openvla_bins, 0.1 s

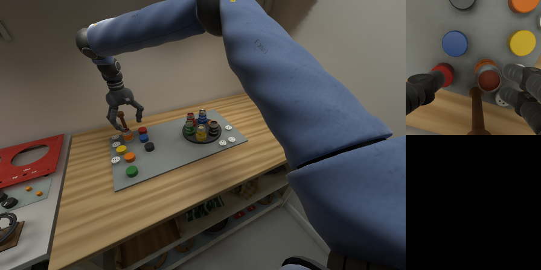R -357 -59 775, 1 77 63, -73 43 -52, 68, tips 0 -46 176, 15 44 178, -15 44 178. Base. Camera 1433, 0 -77 -64

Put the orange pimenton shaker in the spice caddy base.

123 131 129 128 128 129 114 128 128 128 128 128 128 128 128 128 128 128 128
